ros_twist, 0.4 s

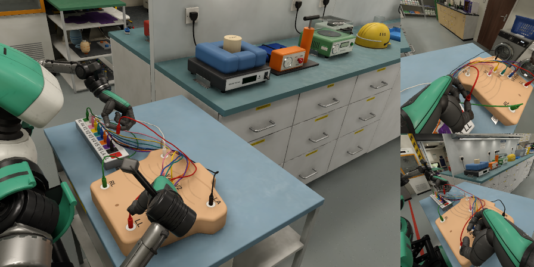R 310 -287 996, -34 60 -72, 87 50 0, 6, tips 18 32 107, 18 62 108, 7 43 74, -10 41 66, -21 39 59. L 405 47 969, -39 -57 -72, -90 40 17, 1, tips 17 -36 106, 18 -58 108, 7 -45 63, -10 -43 56, -22 -42 51. Base. Camera 95 -792 1523, 51 68 -53, 82 -57 5

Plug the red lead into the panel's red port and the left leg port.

right_twist: {linear: {x: 0.000, y: 0.000, z: 0.000}, angular: {x: 0.00, y: 0.00, z: 0.00}}
right_gripper: {position: 0.006}
right_thumb: {thumb_x: 0.000, thumb_y: 0.000, thumb_z: 0.000}
right_index: {index_x: 0.000, index_y: 0.000, index_z: 0.000}
right_middle: {middle_x: 0.000, middle_y: 0.000, middle_z: 0.000}
right_ring: {ring_x: 0.000, ring_y: 0.000, ring_z: 0.000}
right_little: {little_x: 0.000, little_y: 0.000, little_z: 0.000}
left_twist: {linear: {x: -0.005, y: 0.001, z: 0.001}, angular: {x: -0.07, y: -0.07, z: -0.08}}
left_gripper: {position: 0.000}
left_thumb: {thumb_x: 0.000, thumb_y: 0.000, thumb_z: 0.000}
left_index: {index_x: 0.000, index_y: 0.000, index_z: 0.000}
left_middle: {middle_x: 0.000, middle_y: 0.000, middle_z: 0.000}
left_ring: {ring_x: 0.000, ring_y: 0.000, ring_z: 0.000}
left_little: {little_x: 0.000, little_y: 0.000, little_z: 0.000}
cmd_vel: {linear: {x: 0.000, y: 0.000}, angular: {z: 0.000}}
